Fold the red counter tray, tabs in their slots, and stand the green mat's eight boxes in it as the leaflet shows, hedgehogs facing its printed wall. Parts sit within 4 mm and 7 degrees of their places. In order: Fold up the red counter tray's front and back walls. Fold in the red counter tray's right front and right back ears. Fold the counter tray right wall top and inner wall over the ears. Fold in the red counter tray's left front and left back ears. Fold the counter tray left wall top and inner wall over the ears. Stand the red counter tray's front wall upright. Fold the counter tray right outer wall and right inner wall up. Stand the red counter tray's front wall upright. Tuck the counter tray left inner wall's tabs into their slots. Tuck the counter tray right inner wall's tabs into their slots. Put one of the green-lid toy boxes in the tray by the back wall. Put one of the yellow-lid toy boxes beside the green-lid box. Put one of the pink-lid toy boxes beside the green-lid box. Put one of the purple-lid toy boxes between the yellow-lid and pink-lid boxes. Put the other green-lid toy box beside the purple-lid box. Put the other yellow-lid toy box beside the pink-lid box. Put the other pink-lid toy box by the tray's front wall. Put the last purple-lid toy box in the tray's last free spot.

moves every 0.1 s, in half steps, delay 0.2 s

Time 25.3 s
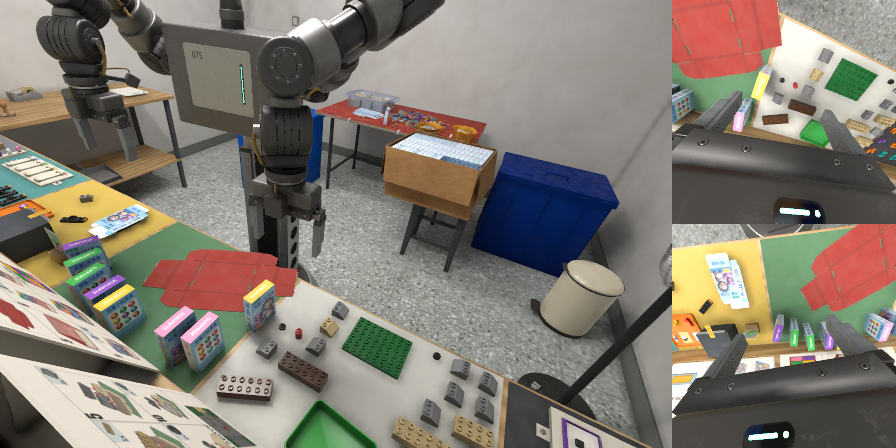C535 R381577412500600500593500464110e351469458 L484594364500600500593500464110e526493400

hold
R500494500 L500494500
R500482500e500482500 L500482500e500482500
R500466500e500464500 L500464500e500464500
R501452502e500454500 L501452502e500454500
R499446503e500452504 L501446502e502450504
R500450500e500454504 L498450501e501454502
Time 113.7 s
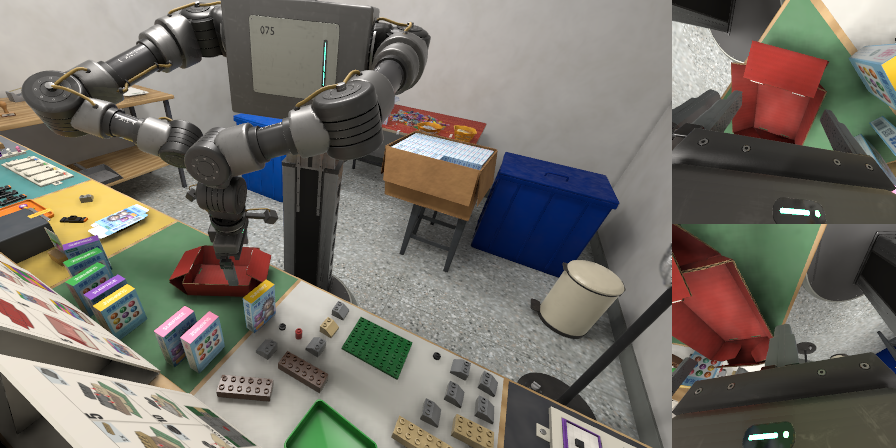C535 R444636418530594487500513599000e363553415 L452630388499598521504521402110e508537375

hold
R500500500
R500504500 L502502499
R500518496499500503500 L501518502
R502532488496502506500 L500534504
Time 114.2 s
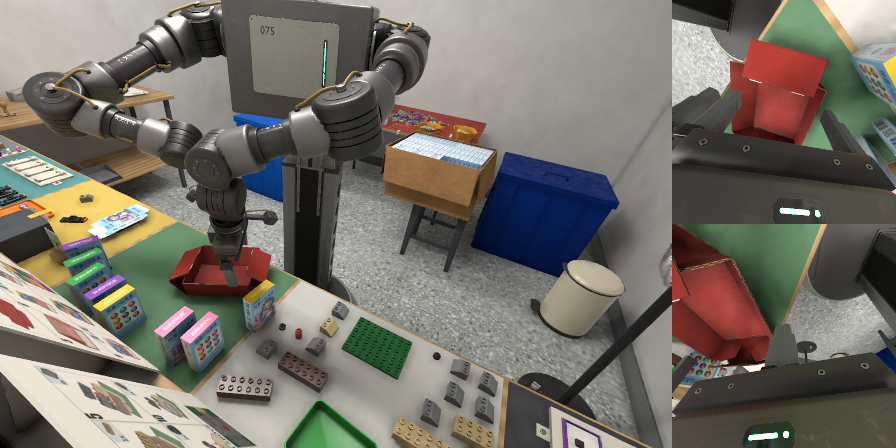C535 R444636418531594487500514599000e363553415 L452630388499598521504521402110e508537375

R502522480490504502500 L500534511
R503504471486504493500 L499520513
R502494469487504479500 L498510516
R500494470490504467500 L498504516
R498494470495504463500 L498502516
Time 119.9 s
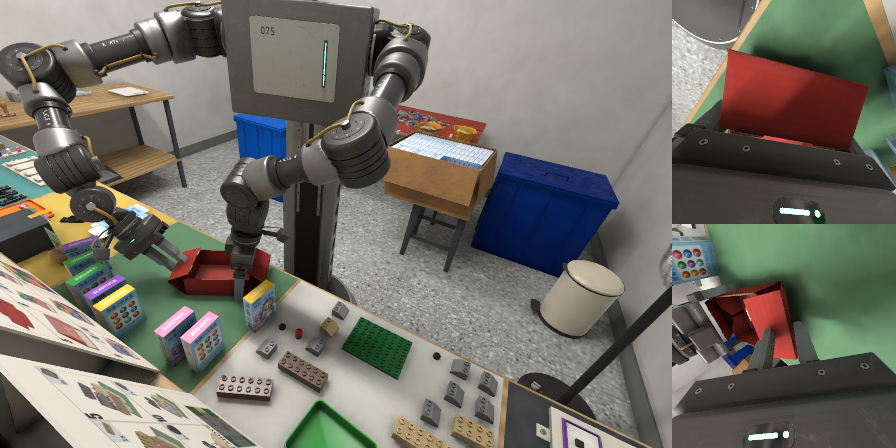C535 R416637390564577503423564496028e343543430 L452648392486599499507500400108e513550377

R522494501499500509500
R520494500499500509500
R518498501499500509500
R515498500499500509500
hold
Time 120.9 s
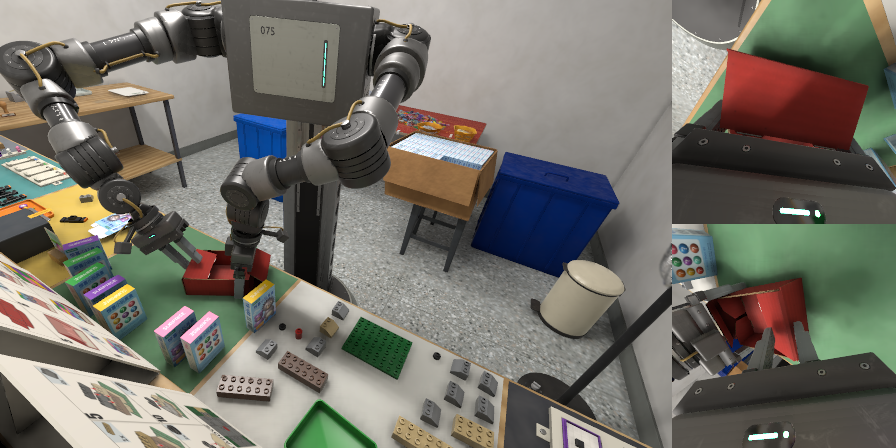C535 R424635391555584502416555495028e347542424 L452648392486599499507500400108e513550377

R498516501498500531500
R500520500499500538500
R504520500499500539500
R503520501499500539500
R503520501499500538500
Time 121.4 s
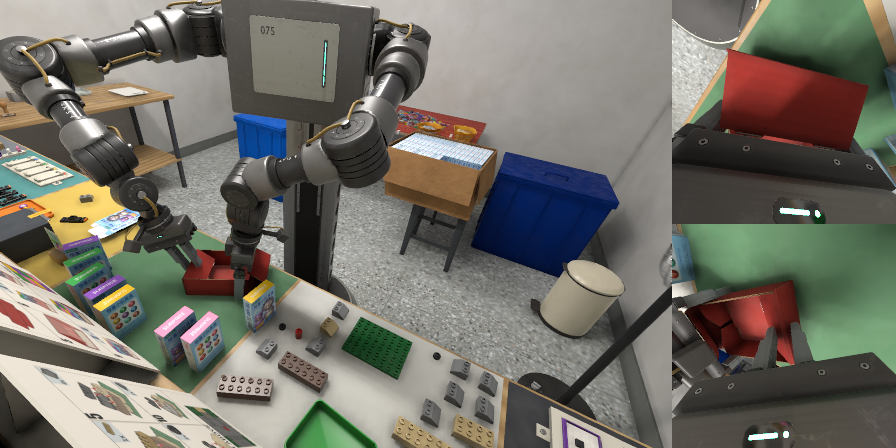C535 R423638391536593502407536495020e353539418 L452648392486599499507500400108e513550377

R503520501499500538500
R502516499499500538500
R500506500497500538500
R497498499498500536500
R497496499499500522500
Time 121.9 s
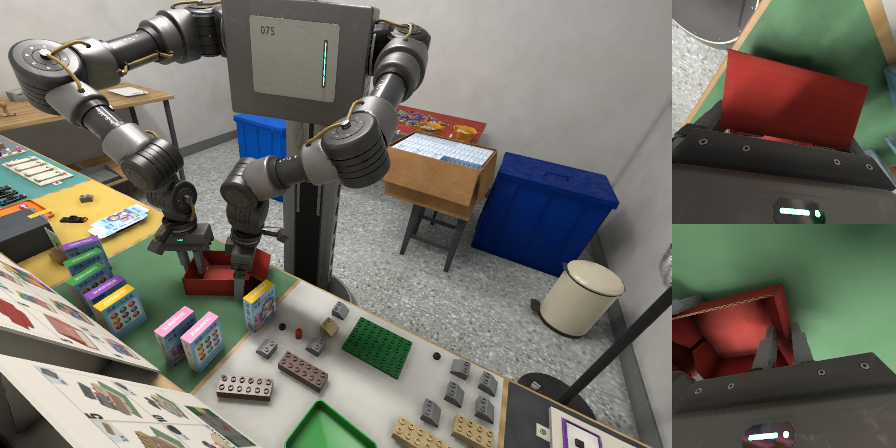C535 R423642391502600500400502494020e372538404 L452648392486599499507500400108e513550377

R500496500499500509500
L500504500
hold
R500500500500500500494
hold
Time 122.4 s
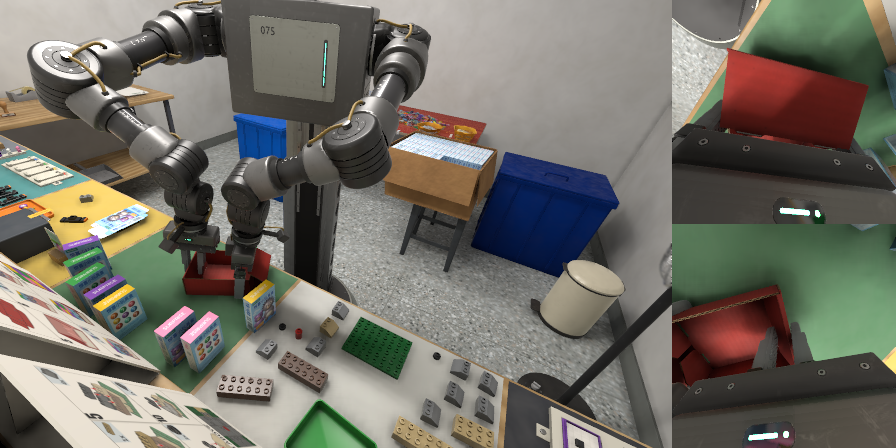C535 R423641391488599499401488494020e383537399 L452648392486599499507500400108e513550377

R502500499500500500494
hold
R504500500500500500496
hold
R507500501502500499497
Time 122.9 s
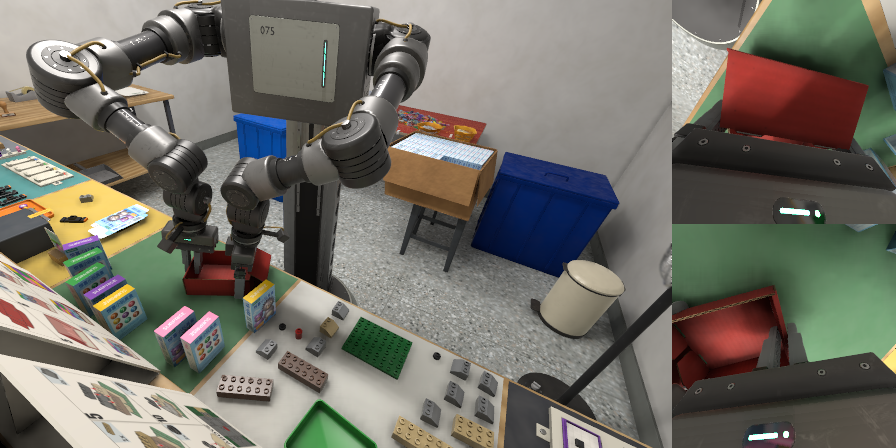C535 R422641391487599499401487494009e383537399 L452648392486599499507500400108e513550377

hold
R506502499500500500500
R506502499499500498500
R504502500500500496500
R504500500501500491500
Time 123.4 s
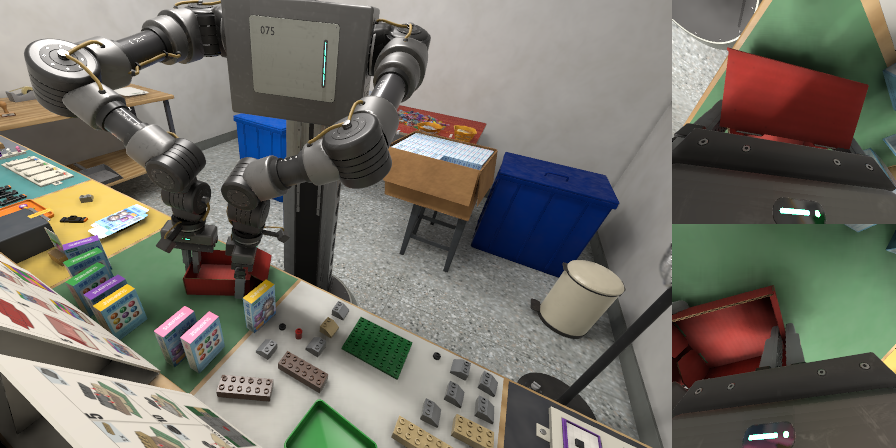C535 R422641391489599499401488494007e382536399 L452648392486599499507500400108e514550377

R502500499502500488500
R500500500502500488497
R500500500502500488504
R500498500500500489500
hold
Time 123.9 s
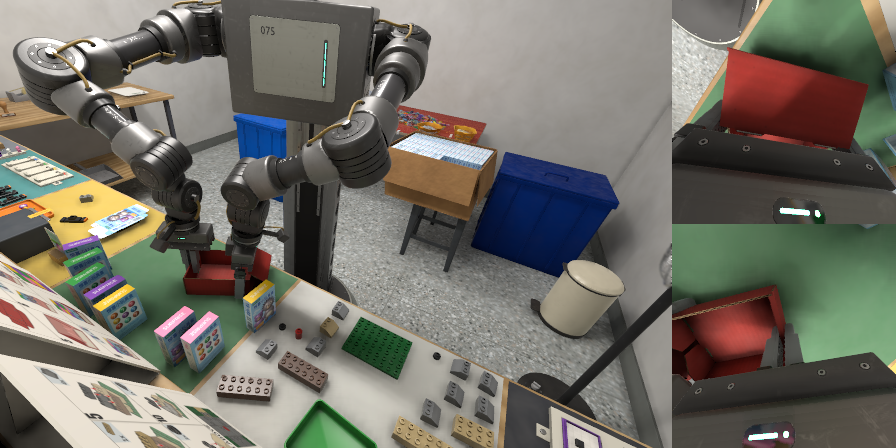C535 R422641391498600499400498494005e375537402 L452648392486599499507500400108e513550377

L498504501
hold
hold
L500504500
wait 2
R502504499499500498500
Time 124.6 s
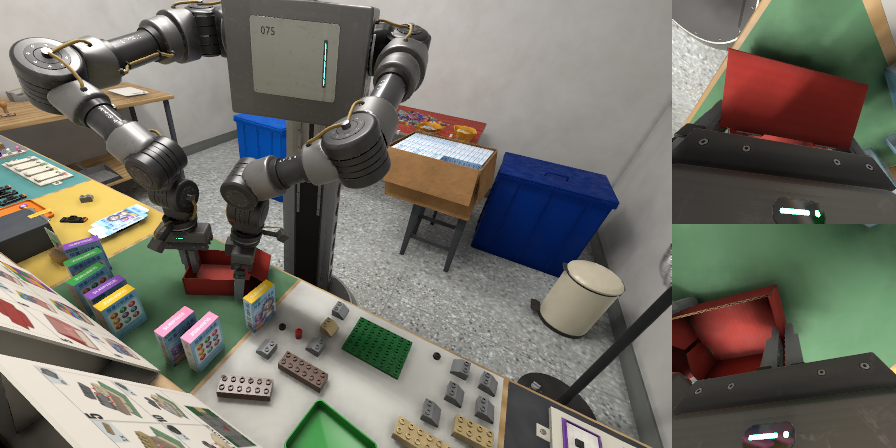C535 R422641391500600500400500494005e373537403 L452648392486599499507500400108e513550377

R502510499500500500500
R502514499
R503518501
R503524501
R503528501
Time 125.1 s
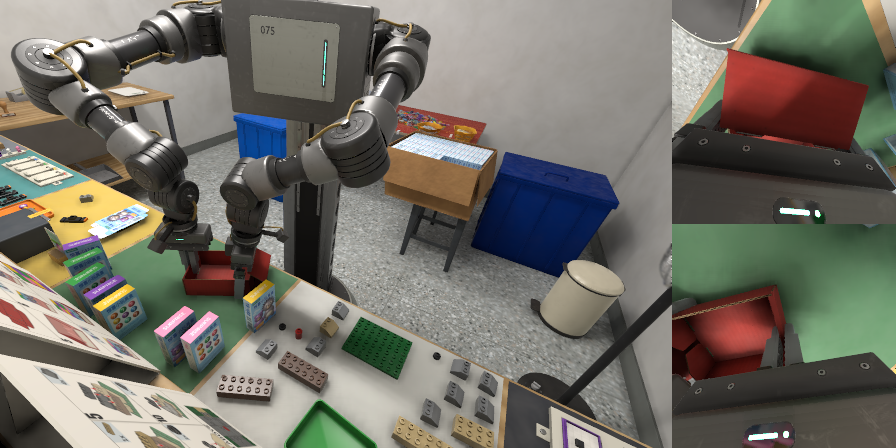C535 R422641391500600499400500494005e373537403 L452648392487599499507500400108e513550377

R503530501
R503532501
hold
hold
R503526501e506512499
R503520501
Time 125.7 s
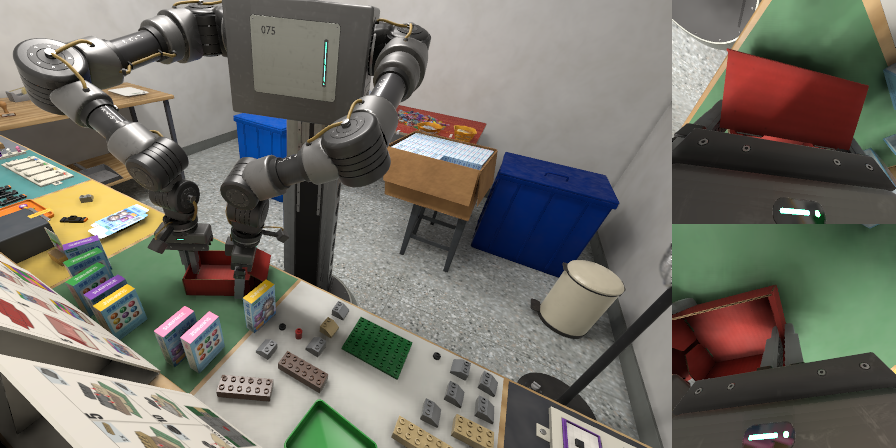C535 R422642391500600499400499494005e374537403 L452648392486599499507500400108e513550377

R503514501
R503508501
hold
R503506501
hold
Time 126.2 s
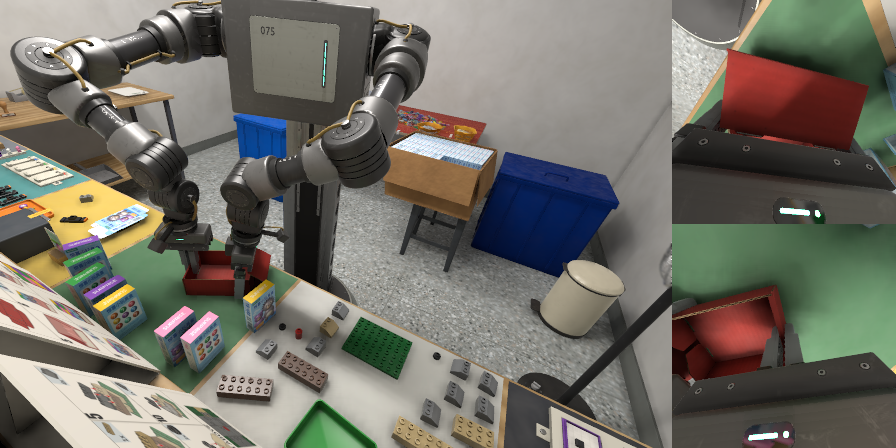C535 R422642391500600499400500494005e374537403 L452648392486599499507500400108e513550377

hold
R503502501500500500509
R503500501
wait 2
R500502500
R500506500
R500512500
R500516500
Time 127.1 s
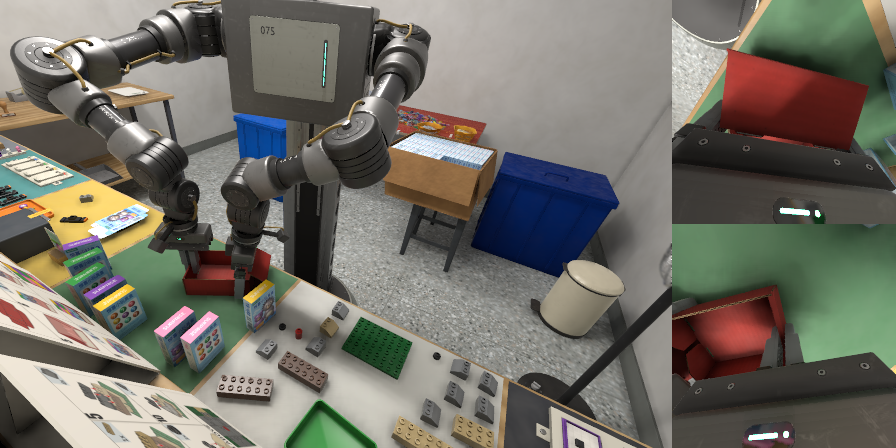C535 R422641391500600499400500494006e374536403 L452648392486599499507500400108e513550377

R500522500
R501524502
R501524502
R501522502
R501516502
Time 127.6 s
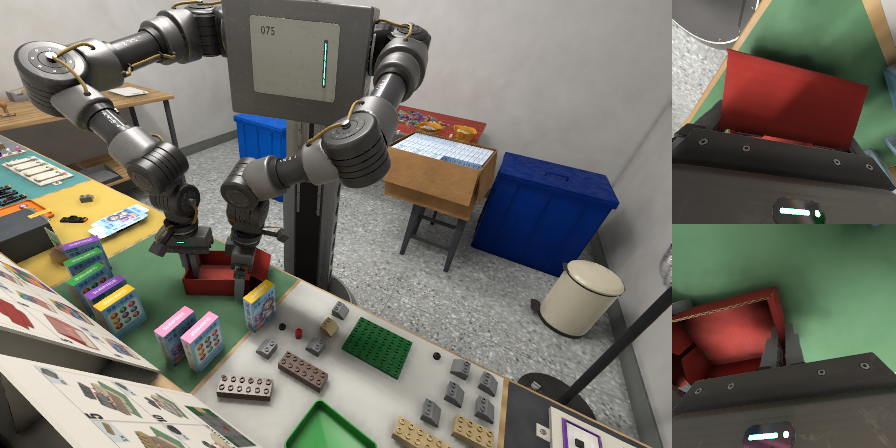C535 R422644390500600499400500494006e374538403 L452648392486599499507500400108e513550377

hold
R501506502
R501504502
R501502502
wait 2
R501502502502500499510
hold
R501502497504500500500
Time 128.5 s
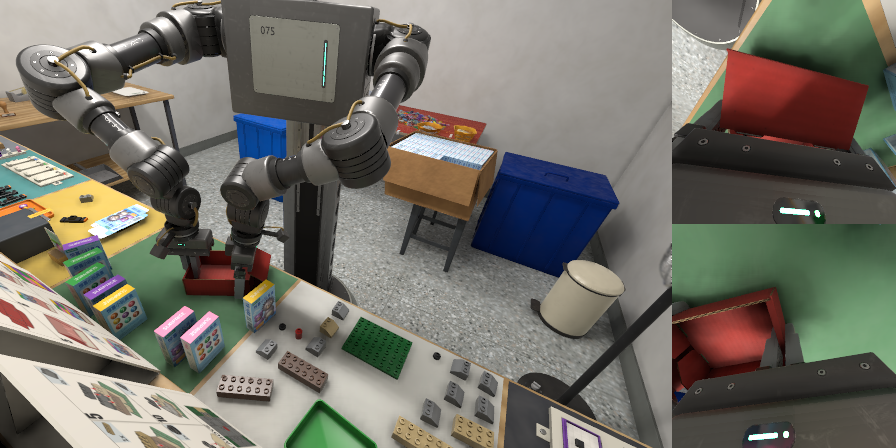C535 R422645390500600499400500494006e374540403 L452648392486599499507500400108e513550377

R499502492507500501500
R500500485511500500500
R501502476515502500492
R500502474516500502500
R501502478512500502500
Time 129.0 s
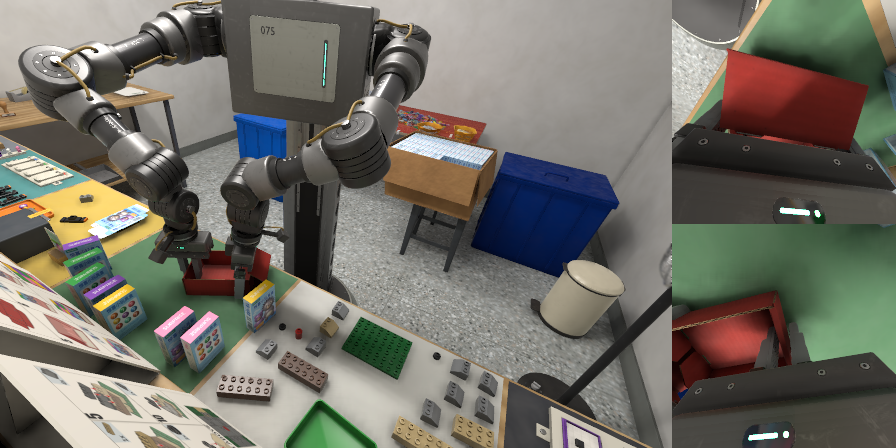C535 R422646389500600504400500494016e376539402 L452648392486599499507500400108e513550377

R503500486507500501500
hold
R501500497
hold
hold
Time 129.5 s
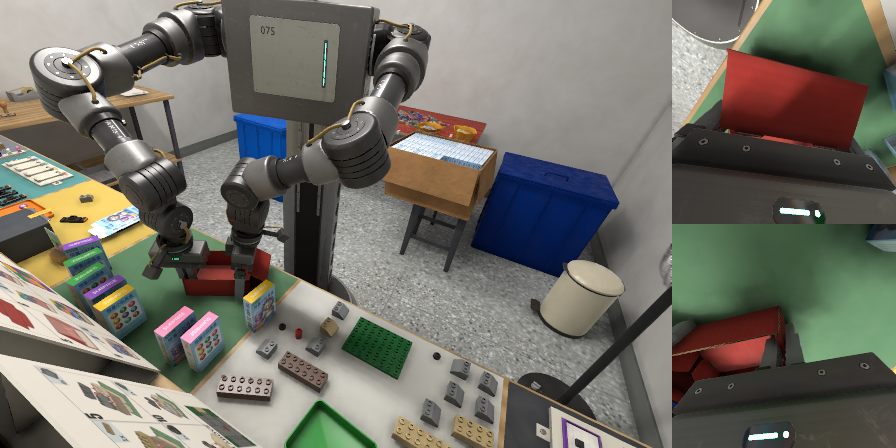C535 R422646385499599514400500494006e382539400 L452648392486599499508500400108e513550377

hold
hold
L498504501500502500510
hold
hold
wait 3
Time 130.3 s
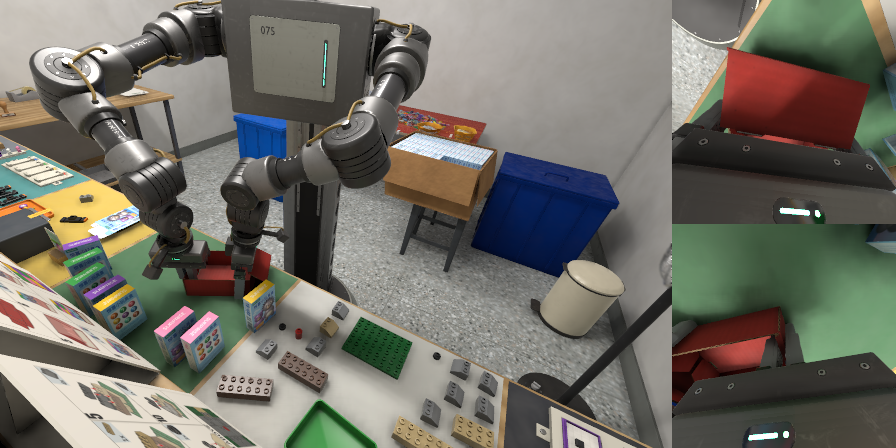C535 R422646384499599513400500494006e382539400 L452648392486599499507500400110e513550377

hold
L498480501
L496456502501502502500
L493440503
L491438508500502500500
L480440519499502503500e482458494
L470446537500502504500
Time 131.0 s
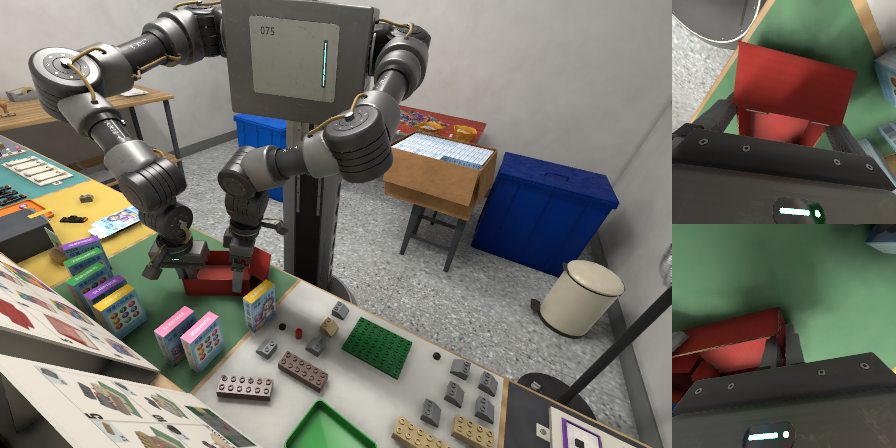C535 R422646384499599513400500494007e382539400 L451641392486599500506500400110e514545375

L464462568500502511500
L462480590501502517500
L457494583500502522500
L443500565500502522500
L428504541500500520500e468524522
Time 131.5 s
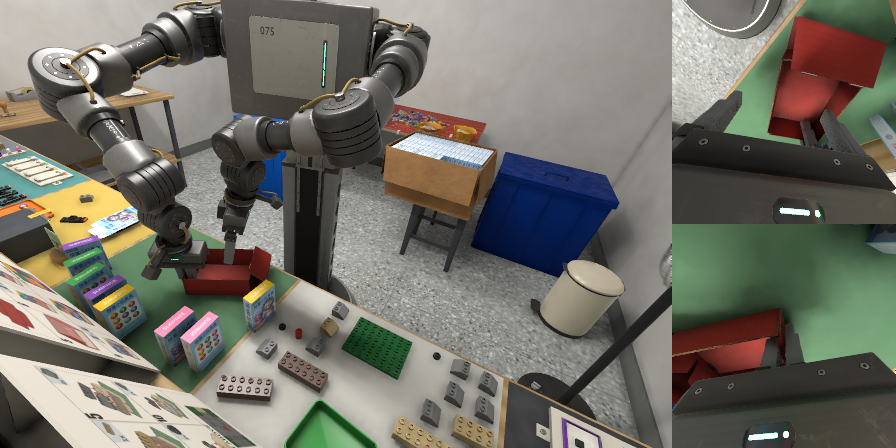C535 R422646384499599513400500494006e382540400 L444630405479598498506500400110e508541376

L423508518499500518500e470520521
L426508505498500516500e477518518
L438506502499500513500
L459504500500500511500
L476502499
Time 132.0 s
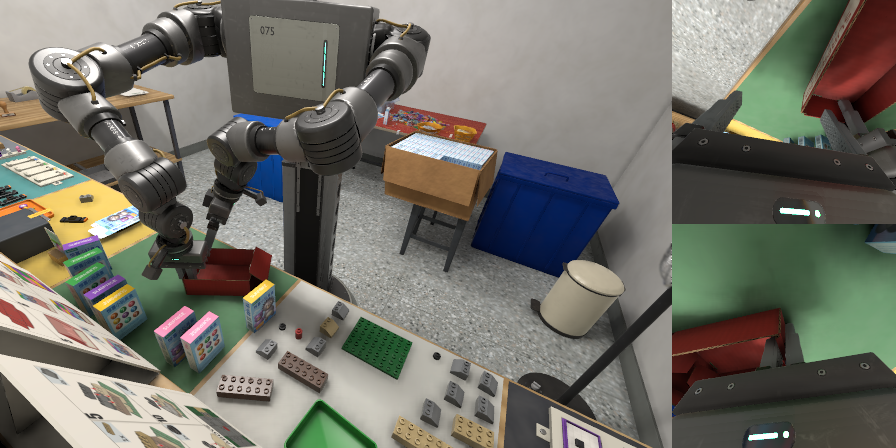C535 R422646384499599513400500494006e382539400 L426631415463593498506500400110e500547382

L487502501
L492500501499500503500
hold
hold
hold
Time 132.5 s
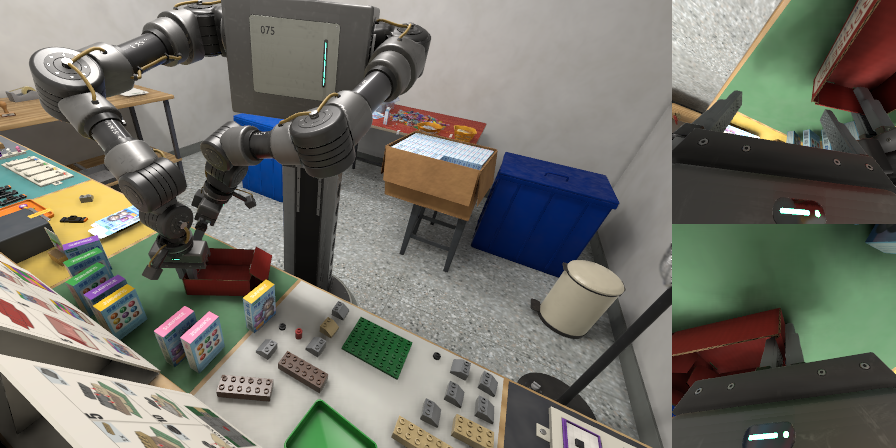C535 R422646384499599513400500494006e382539400 L419631415458591498505500400110e498549384

L502506499
L502512499
L500512500
L500510500
L501508502
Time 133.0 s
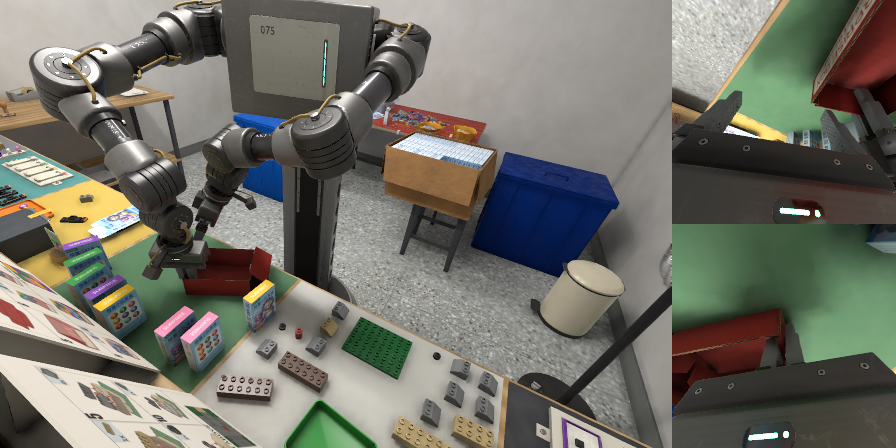C535 R422646384499599513400500494006e382539400 L420633415457590498506500400110e499550384

L502510499
L503512501
L503514501
L503516501
L503516501
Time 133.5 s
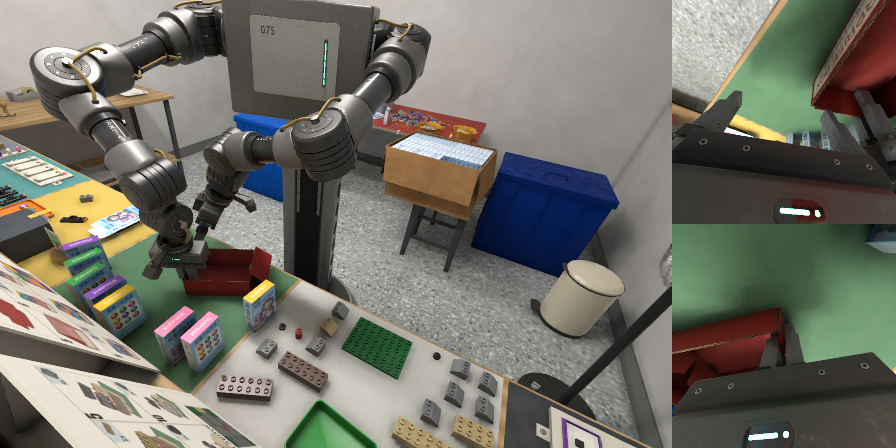C535 R422646384499599513400500494006e382539400 L419634414457590496506499400110e499552384

L503516501
hold
hold
hold
hold
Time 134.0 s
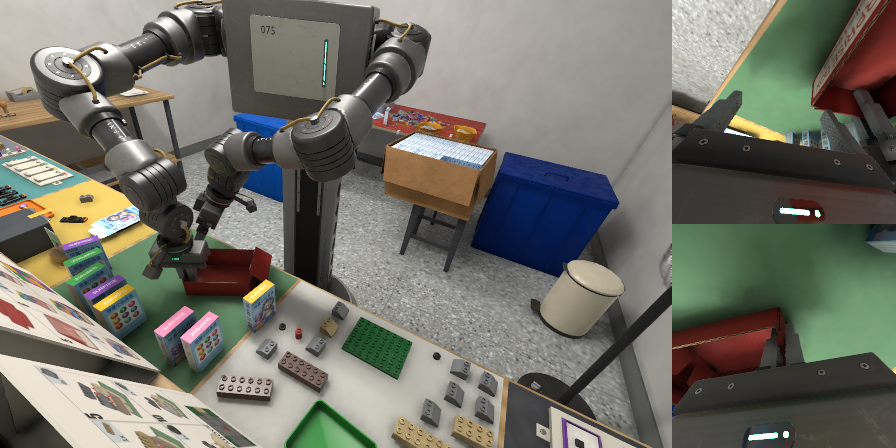C535 R422646384499599513400500494006e382539400 L419634414457590495506497400110e499552384

hold
hold
hold
hold
L509492507507500495460
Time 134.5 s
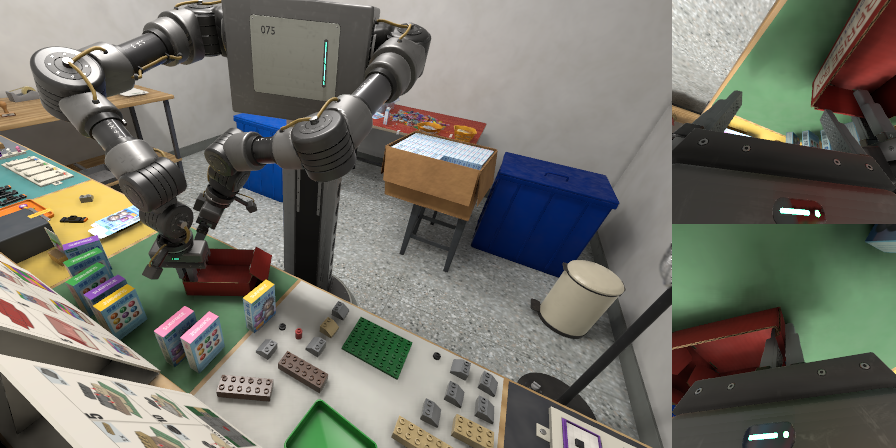C535 R422646384499599513400500494006e382539400 L419634414457590495506497400110e499552384

L521472515505498491460e492474492
L538472527500496489460e482472499
L552490536492496486460
L538500527493498490460
L515500511498498494460
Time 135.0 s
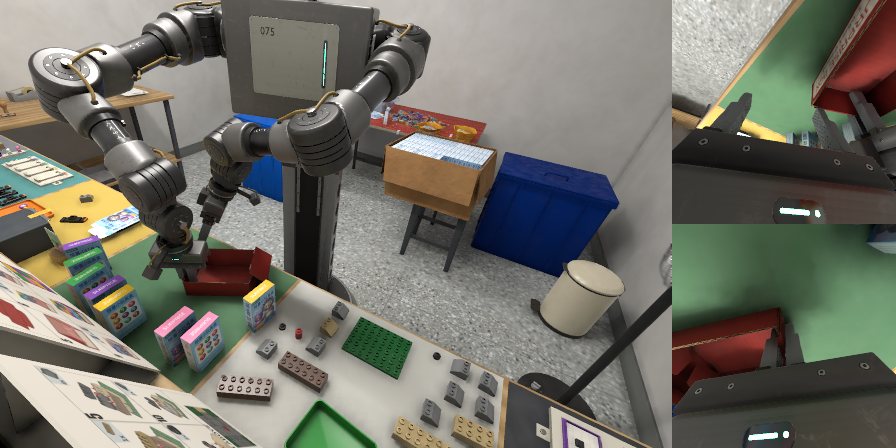C535 R422646384499599513400500494006e382540400 L424631417461592494507497400078e497548384

L503500501499500498460
L500500500500500500465
hold
hold
hold
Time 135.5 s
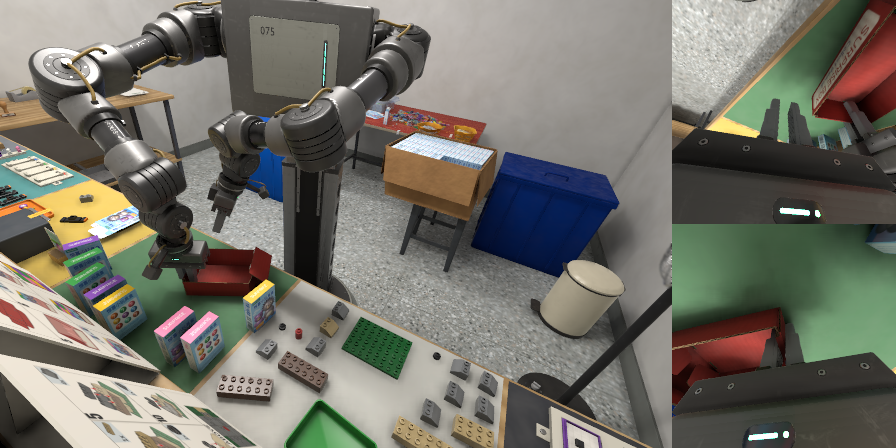C535 R422646384499599513400500494006e382539400 L429631421465593491508493401006e494548385

R500500500500500500534 L517516493496498495500
L531530485491496493500
L531528485491498495500
R500494500 L520518491494498496500
R501464502 L509508496
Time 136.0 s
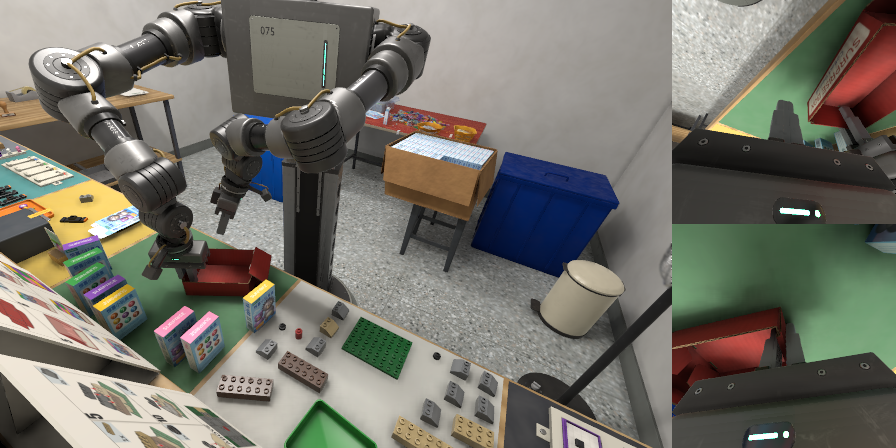C535 R422646384499599513400500494015e382540400 L432634419468594487509490401000e494549385

R501430502 L504504498
R500412500500502500500
R499416503e484438498
R501448502
R500482500
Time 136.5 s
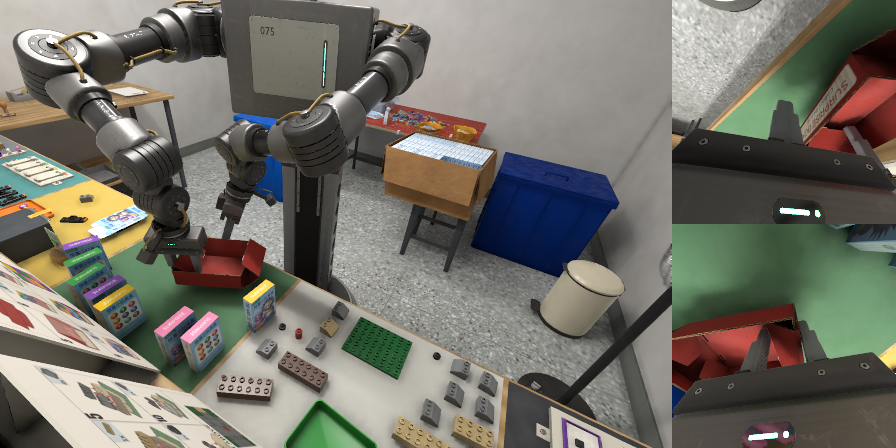C535 R422634384499599513400500495040e379531400 L435636418470594485510487401000e495550386

L500500500
hold
R501504502
R501524502
R500548500
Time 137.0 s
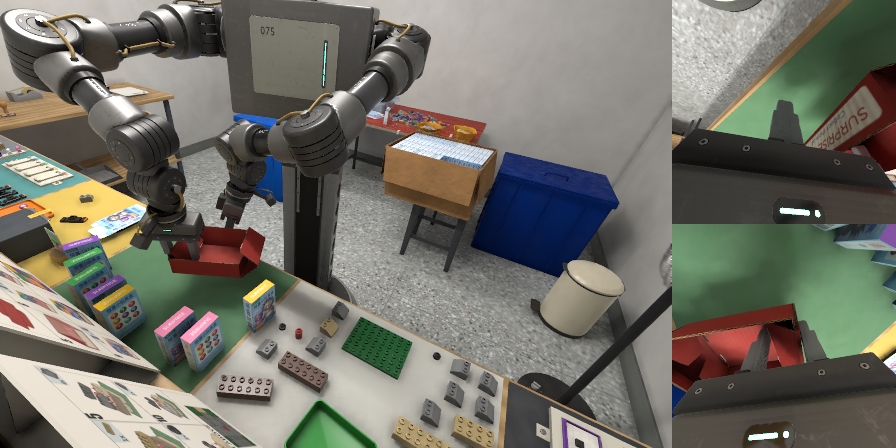C535 R422627384499599513400500495040e378526400 L435636418470594485510487401000e495550386

R500560500
R502556499
R500544500
R500532500
R500522500
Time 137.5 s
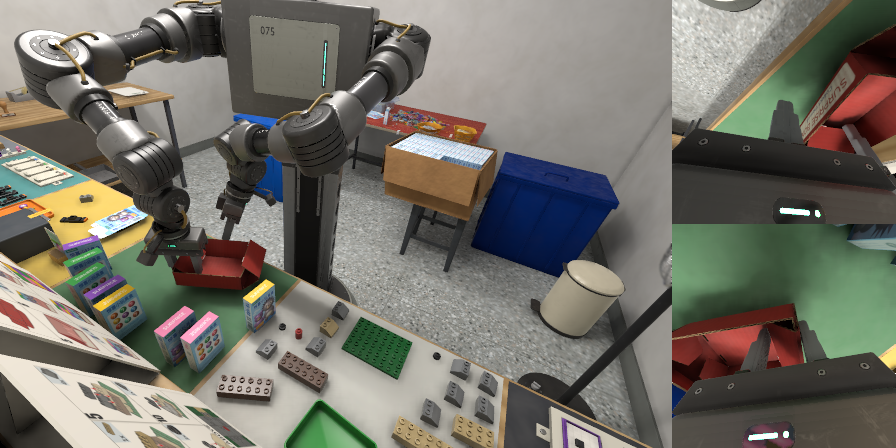C535 R422638385499599514400500495040e380534400 L435636418470594485510487401000e495550386

R500516500
R500512500
R500508500
R502504499
hold
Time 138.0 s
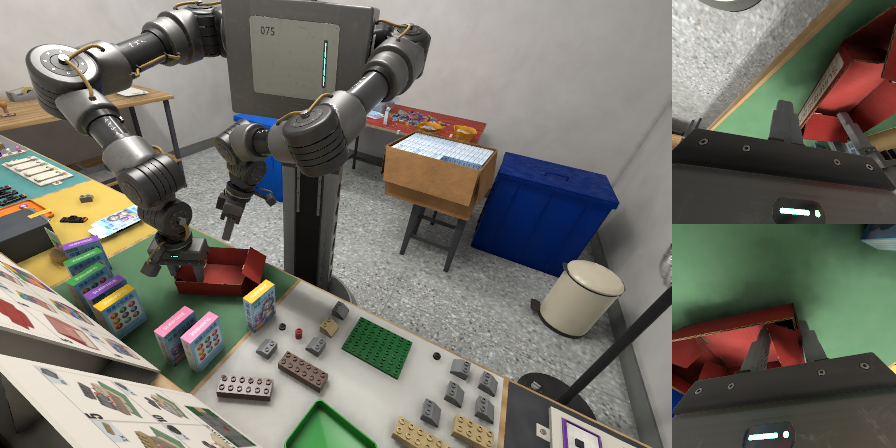C535 R422644385499599513400500495040e381539400 L435636418470594485510487401000e495550386

hold
R501500502
R501500502500500500540
R500500500500500500540
R500500500500500500540
R500500500500500500540
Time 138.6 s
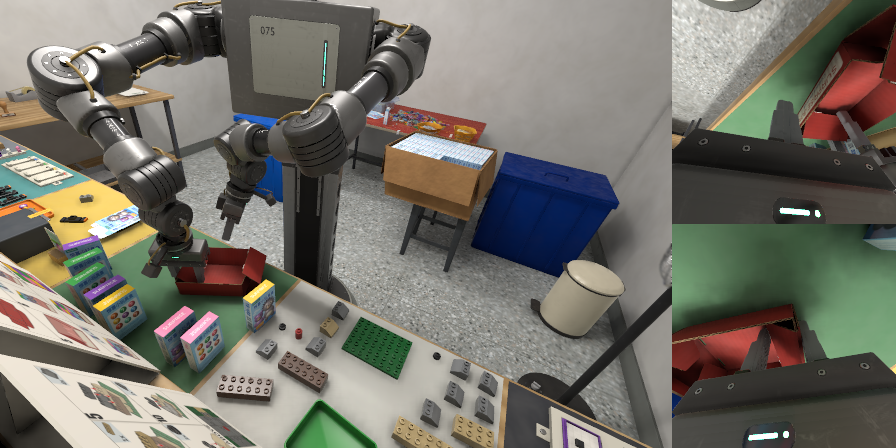C535 R422645385499599513400500495040e381539400 L435636418470594485510487401000e495550386

R500500500500500500540
R500500500500500500530
hold
hold
hold
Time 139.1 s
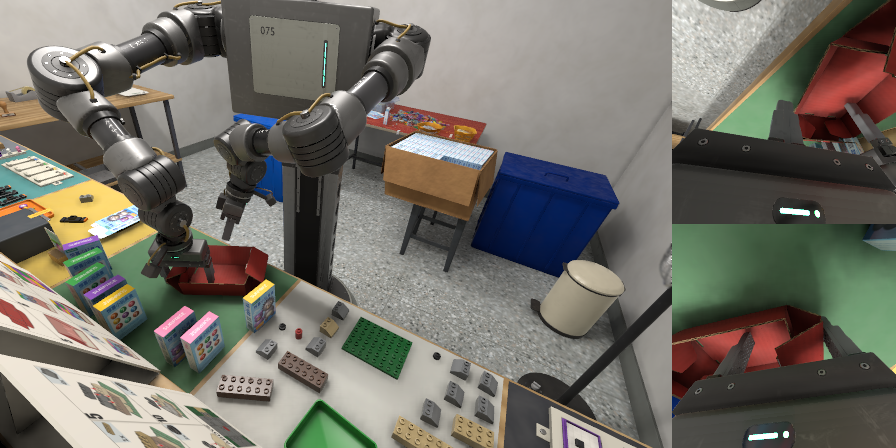C535 R422645385499599513400500495096e381539400 L435636418470594485510487401000e495550386

hold
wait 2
R500460500
R500420500500502500500
R500404500501510502500e481430497
R502414504502522504500e490440496
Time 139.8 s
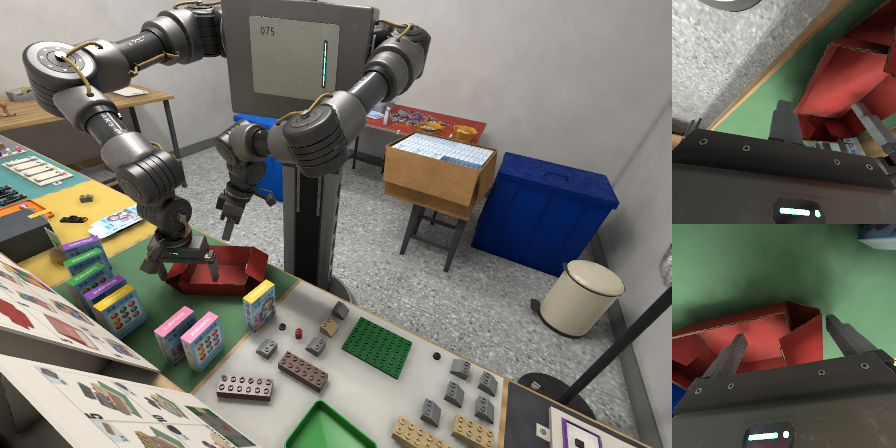C535 R422639384499599513400500495110e381537400 L435636418470594485510487401000e495550386

R506446504501546508500
R508478503503570512500 L500500500
R508492503504582514500e509502496 L490500502
R508494503504584514500e516494491 L482500503
R509500505502582514500
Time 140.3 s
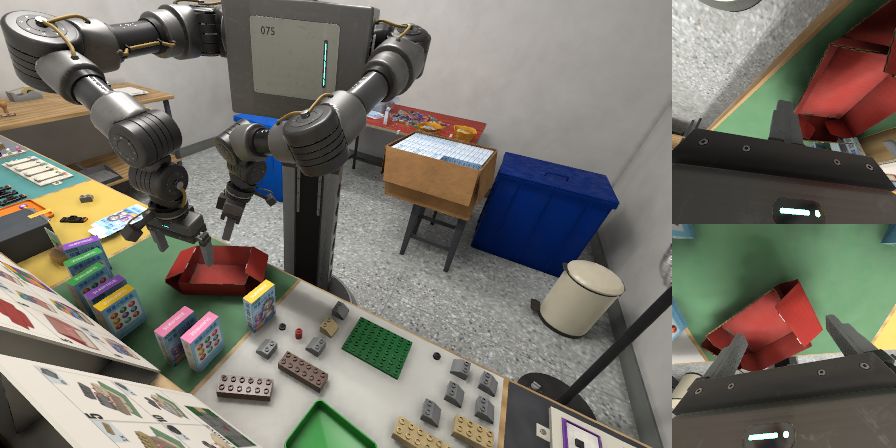C535 R424625385498599515406493535110e378526400 L435636418470594485510487401000e495550386

R509506505502578514500e513510495
R510514504504578514500e518506492 L501500502
R510518502504574514500e516506496
R507518501503566512500
R506516504502556510500 L500500500
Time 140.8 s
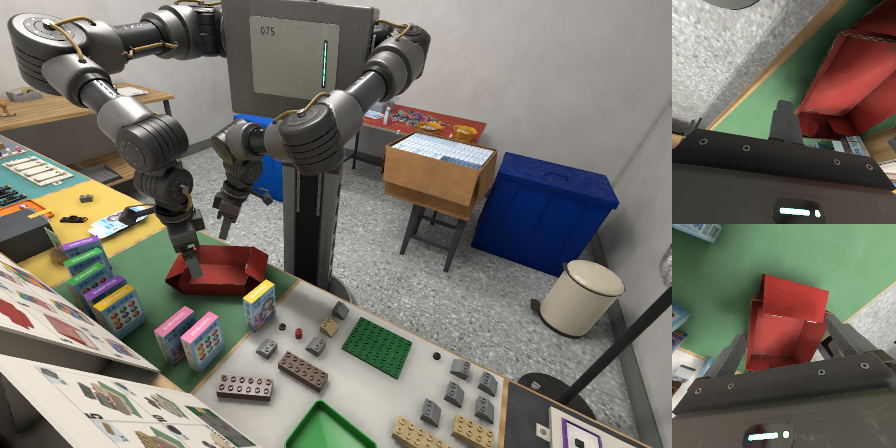C535 R426626386498598519455482588110e381527398 L432636419470594485510487401000e493550387

R503510503501540506500
R503506501500524504500
R500504500499512503500
R502502499
R500500500500502500500
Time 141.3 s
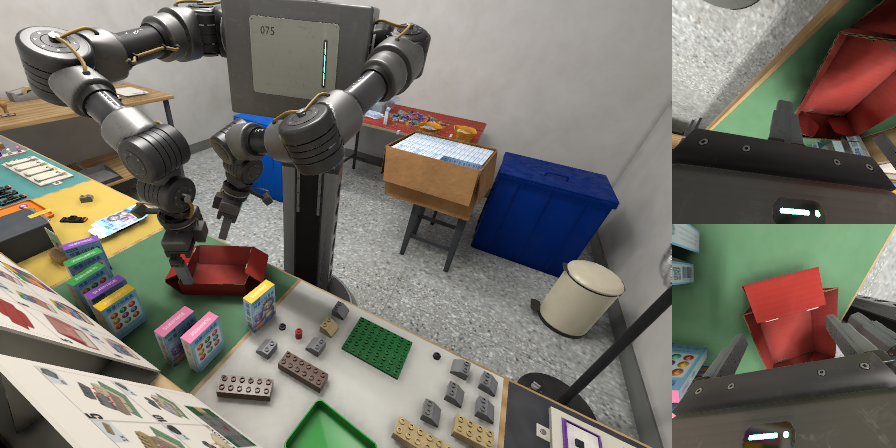C535 R427629387499598520493479598110e382531398 L432636419470594485510487401000e493550387

hold
hold
hold
R501520502 L500518496498500496500e499518509
R501536506 L502534488495500493500e502536514
R500534511 L501526478490498498500e503528512
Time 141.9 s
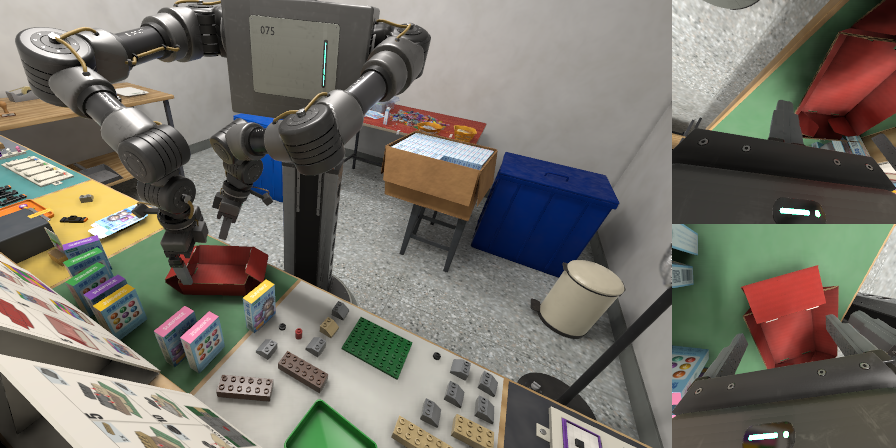C535 R427629387499598520495480598110e382532398 L432636419470594485510487401000e493550387

R499520513 L500504470485496506500
R500510515 L501494467484494520500
R501504517 L502494469487496531500
R501502513 L504496472493498535500
R501502508 L502496475497498534500
